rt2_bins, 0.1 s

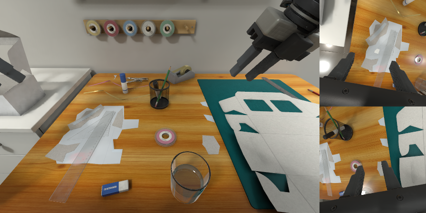R 426 -216 970, 32 27 -91, 1 -96 -28, 36. L 427 353 959, 29 -29 -91, -8 -96 28, 72. Base. Head -2 39. Camera 126 -3 1113, 78 -3 -63, -3 -100 0

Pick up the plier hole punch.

0 128 128 128 128 128 128 171 128 128 128 128 128 128 88 131 128 121 128 128
